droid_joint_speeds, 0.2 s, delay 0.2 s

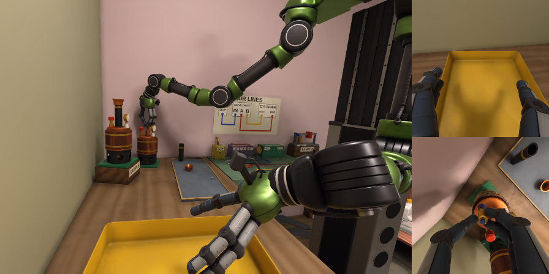R joints 30 43 64 -10 -68 -166, 671 -582 219, -1 0 -100, -72 69 0, 10, tips 0 -13 146, 12 16 147, -12 12 147. L joints 25 -6 106 61 -85 38, 564 267 150, 81 -12 -57, -16 -99 -3, 126, tips 0 75 145, 12 -74 147, -12 -74 147. Torso joints 738. Base. Camera 640 551 361, -25 -95 -18, -97 25 6

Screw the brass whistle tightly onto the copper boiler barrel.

[0.00, 0.00, 0.01, 0.00, -0.01, -0.01, 1.00, 0.000, 0.038, -0.023, 0.000, -0.045, -0.013, 0.000, -0.042, -0.014, 0.00, 0.00, 0.00, 0.00, 0.00, 0.00, 0.00, 0.000, 0.000, 0.000, 0.000, 0.000, 0.000, 0.000, 0.000, 0.000, 0.000, 0.000, 0.000, 0.00]
